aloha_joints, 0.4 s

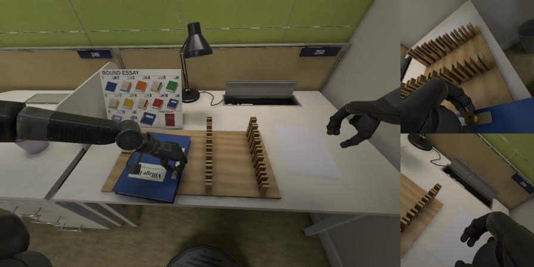R joints 71 60 -34 119 70 -96 35, 466 -280 264, 0 0 -100, 99 17 0, 30, tips 15 25 124, 24 69 125, 7 69 126, -10 40 66, -21 39 59. L joints 124 59 -142 122 102 -23 -22, 392 188 64, 0 1 -100, -39 92 1, 15, tips 15 -31 124, 23 -62 125, 6 -61 125, -10 -42 58, -21 -41 52. Torso joints 221. Base. Head 13 40. Camera 130 18 558, 67 17 -72, 22 -98 -3
[2.170, 1.027, -2.485, 2.133, 1.784, -0.409, -0.376, 0.16, 0.015, -0.031, 0.124, 0.023, -0.062, 0.125, 0.006, -0.061, 0.125, -0.010, -0.042, 0.058, -0.021, -0.041, 0.052, 1.233, 1.049, -0.594, 2.079, 1.223, -1.677, 0.617, 0.31, 0.015, 0.025, 0.124, 0.024, 0.069, 0.125, 0.007, 0.069, 0.126, -0.010, 0.040, 0.066, -0.021, 0.039, 0.059, 0.221, 0.000, 0.000, 0.000, 0.222, 0.694]

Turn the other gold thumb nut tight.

[1.837, 1.034, -2.053, 1.927, 2.141, -0.845, -1.143, 0.00, 0.014, -0.037, 0.122, 0.023, -0.058, 0.124, 0.006, -0.060, 0.125, -0.010, -0.042, 0.059, -0.021, -0.041, 0.053, 1.231, 1.051, -0.595, 2.078, 1.223, -1.673, 0.616, 0.31, 0.015, 0.025, 0.124, 0.024, 0.069, 0.125, 0.007, 0.068, 0.126, -0.010, 0.040, 0.066, -0.021, 0.039, 0.060, 0.221, 0.000, 0.000, 0.000, 0.224, 0.694]
